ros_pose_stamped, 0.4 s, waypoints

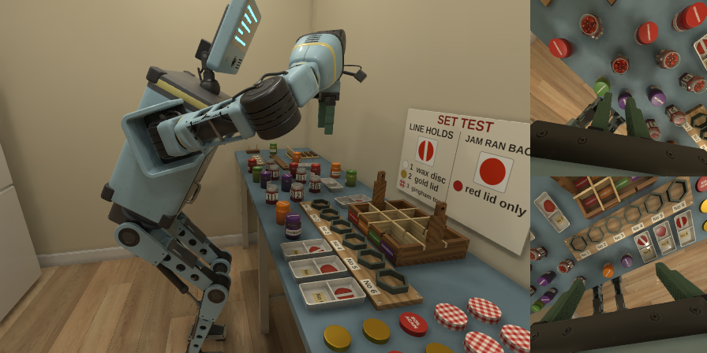R 488 -192 343, 0 0 -100, 0 -100 0, 110. L 328 312 224, 0 0 -100, 75 -66 -1, 22. Base. Camera 350 -981 460, -4 95 -32, 100 4 -1
right_pose: {position: {x: 0.4879, y: -0.1921, z: 0.3426}, orientation: {x: 1.000, y: 0.000, z: 0.001, w: 0.000}}
right_gripper: {position: 0.1100}
left_pose: {position: {x: 0.3283, y: 0.3123, z: 0.2240}, orientation: {x: -0.912, y: -0.411, z: 0.002, w: 0.002}}
left_gripper: {position: 0.0219}
base: {forward: 0.0000, left: 0.0000, turn_left: 0.000}

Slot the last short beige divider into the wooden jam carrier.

right_pose: {position: {x: 0.4886, y: -0.1923, z: 0.3422}, orientation: {x: 1.000, y: 0.000, z: 0.001, w: 0.000}}
left_pose: {position: {x: 0.3290, y: 0.3121, z: 0.2239}, orientation: {x: -0.912, y: -0.411, z: 0.002, w: 0.003}}
base: {forward: 0.0018, left: 0.0244, turn_left: 0.101}
